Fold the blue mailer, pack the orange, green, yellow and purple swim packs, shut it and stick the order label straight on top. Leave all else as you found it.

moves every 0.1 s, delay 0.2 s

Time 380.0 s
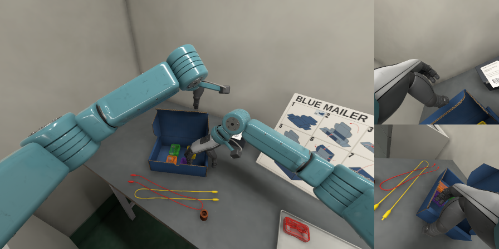C538 R518619339508600496403509521074t515503624i521591625m504591626e589578289 L513565367504595530488531406052t515487625i521420625m504420625e445554302 E500538

R521466498i500499500
R528469496
R535474494
R541481492
R536488493
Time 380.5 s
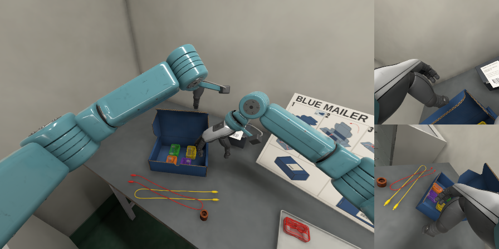C538 R529603337509600497403509521073t515503624i521591625m504591625e596572289 L512565367504595531488531406052t515487625i521420625m504420625e445554302 E500538

R520495496
hold
hold
hold
hold
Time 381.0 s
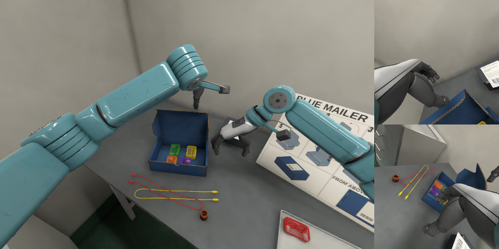C538 R541599335509600496403509521073t515503624i521591625m504591625e605570284 L512565367504595531488531406052t515487625i521420625m504420625e445554302 E500538

hold
L501500500
L502499499
L502498498
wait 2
R498501500501500500500t500501500i500499500e501497500
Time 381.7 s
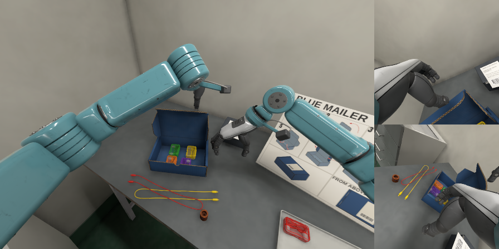C538 R540599335509600496403509521073t515503624i521591625m504591625e605570284 L513565367504595531488531406052t515487625i521420625m504420625e445553302 E500538

R485506502507498501500t500507500i500494500m500494500
R470510503514497502500t500512500i500488500m500488500
R461513503517496503500t500511500i500489500m500488500
R460512504516496503500t500504500i500498500m500499500
R456511505513497502500i500499500m500498500
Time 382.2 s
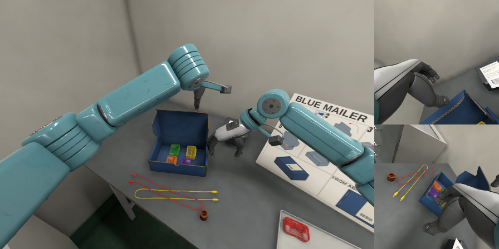C538 R534601336508600506402506519062t515509624i521585625m504585626e604571284 L513565367504595531488531406052t515487625i521420625m504420625e445553302 E500538

R453508506509498501500i500499500
R454509506t500506499i500494499m500495499
R459512506500500500500t500502500i500498500m500498500
R471519505495500501500t500503500i500498500m500498500
R483524505491500502500t500500501i500501500m500500501
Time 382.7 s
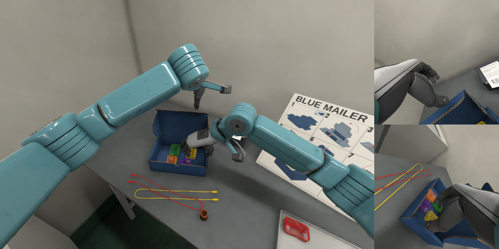C538 R511607340504597525401500515050t515514624i521578625m504579625e591577289 L513565367504595530488531406052t515487625i521420625m504420625e445553302 E500538

R493526504490500502500m500501500
R498524502491500502500i500501500m500501500
R500519501
R500513501
R500510500500500500500
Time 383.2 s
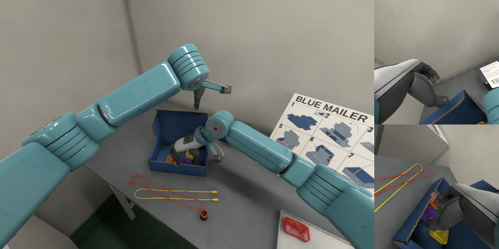C538 R502618342502599512401500515047t515516625i521577625m504578626e580580291 L513565367504595531488531406052t515487625i521420625m504420625e445553302 E500538

R500508500
R500505500
hold
hold
Rt500506500i500495501m500495500
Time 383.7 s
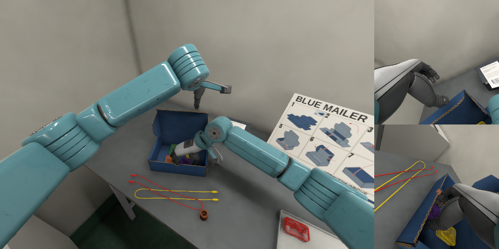C538 R502623342502599510401500515047t515516625i521578625m504578625e579582290 L513565367504595531488531406052t515487625i521420625m504420625e445553302 E500538

hold
Rt500506500i500495500m500495500
Rt500501500i500496500m500495500
Rt500505499i500495499m500499500
Rt500511497i500492498m500498499
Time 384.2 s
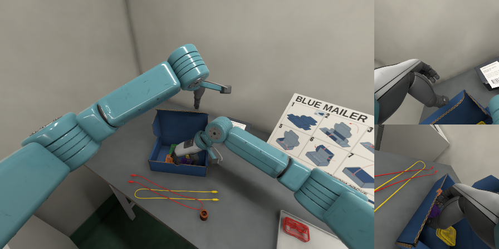C538 R502623342501599511401500516039t515520625i521574626m504574626e579582290 L513565367504595531488531406052t515487625i521420625m504420625e445553302 E500538

Rt501518495i499489497m500497498
R500501500t501518496m500496499
Rm500495499
Ri500489498
hold
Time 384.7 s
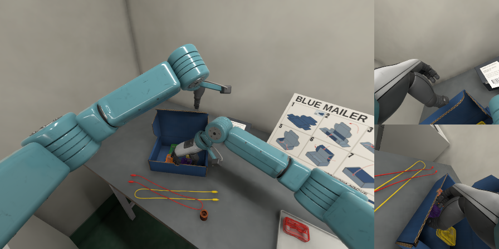C538 R502623342502599511401500516036t515522624i521572625m504573625e579583290 L513565367504595531488531406052t515487625i521420625m504420625e445553302 E500538

hold
R503499501
R505498502
R507499503
R508501503
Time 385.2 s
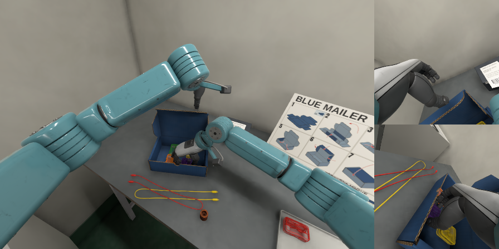C538 R503623342502599511401500515036t515522624i521572625m504573625e580582290 L513565367504595530488531406052t515487625i521420625m504420625e445553302 E500538

R506502502
hold
hold
Rt502512498i500491498m500496499
Rt501504500i500497500m500499500
Rt500499500i500501500m500501500
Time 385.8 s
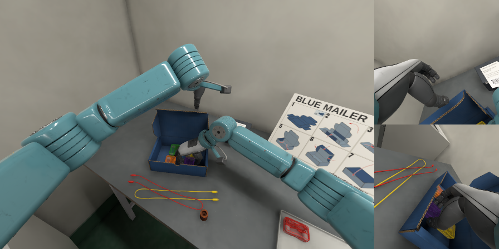C538 R506623343502599511401500515036t515522624i521572625m504573625e581582289 L513565367504595531488531406052t515487625i521420625m504420625e445553302 E500538

Rt500499500i500502500m500502500
Rt500499500i500502500m500502500
Rt500498500i500502500m500503500
Rt500494500i500505500m500505500
Rt500489500i500510500m500510500
Rt500485500i500514500m500514500
Ri500512500
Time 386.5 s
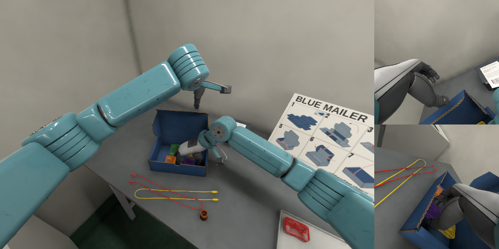C538 R506623343502599510401500516044t515518625i521576626m504577625e581582289 L513565367504595530488531406052t515487625i521420625m504420625e445553302 E500538

hold
hold
R500497500
R500484499503499500500
R500470498508499499500
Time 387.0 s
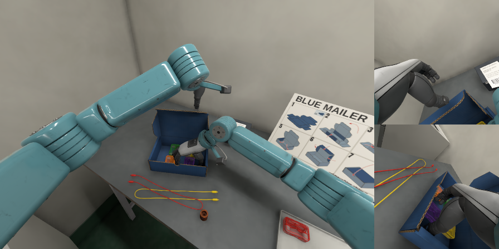C538 R506623343502599510401500516073t515503625i522591626m504591625e581582289 L513565367504595531488531406052t515487625i521420625m504420625e445553302 E500538

R500461496512499498500
R505461494513500498500e517486503
R522472493504500499500
R541486493494500501500
R549493494488501502500
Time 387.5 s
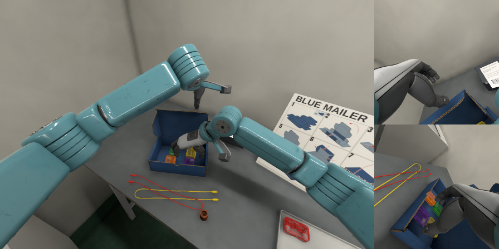C538 R506608342504597525401500514074t515503625i522591626m504591625e586578290 L513565367504595531488531406052t515487625i521420625m504420625e445553302 E500538

R546496495487503503500
R538496497487505504500
R530496500487507504500
R522496502487510505500
R517496504488513505500
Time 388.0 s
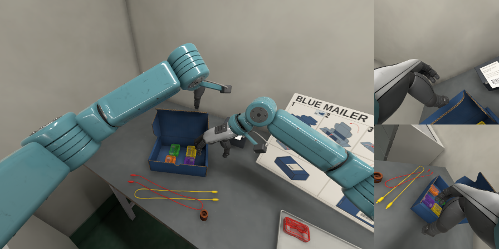C538 R528603338500600509402498518074t515503625i521591626m504591625e601574285 L513564367504595531488531406052t515487625i521420625m504420625e445553302 E500538

R514497505488514505500
R512497505488514505500
R512497505489514506500
R512496505489514506500
R512497505489513506500
